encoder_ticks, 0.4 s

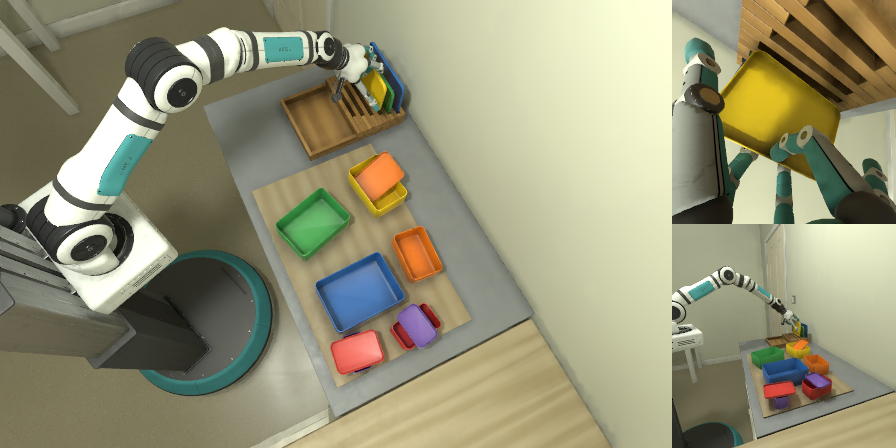R joints 0 53 70 -34 17 -22, 894 -45 158, 67 -17 -73, 51 81 28, 149, tips 0 -111 136, -11 3 126, 67 92 133, -14 19 146, -23 -9 146. Torso joints 733. Base. Camera 227 -546 1104, 26 23 -94, 71 -71 2
2051,2650,2849,1658,2240,1795,149,0,-111,136,-11,3,126,67,92,133,-14,19,146,-23,-9,146,733,0,0,2048

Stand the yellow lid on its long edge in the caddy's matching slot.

2051,2654,2850,1650,2235,1804,146,0,-110,136,-15,6,120,66,91,133,-8,17,144,-17,-11,144,733,0,0,2048
